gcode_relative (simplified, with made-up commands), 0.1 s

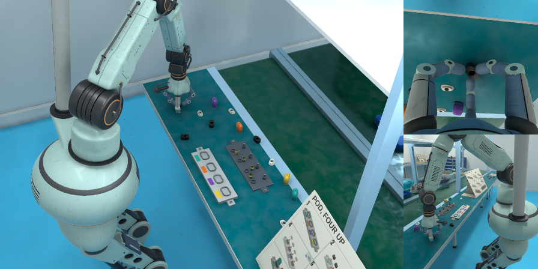R 343 286 15, 0 0 -100, 45 89 0, 22, tips 0 -20 132, 17 9 133, -17 9 133. Base. Camera -231 -1176 1348, 30 66 -69, 91 -41 1

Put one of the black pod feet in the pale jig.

G91 G1 X0.1 Y-4.1 Z10.0 A0.0 B0.0 C0.0 S7.5
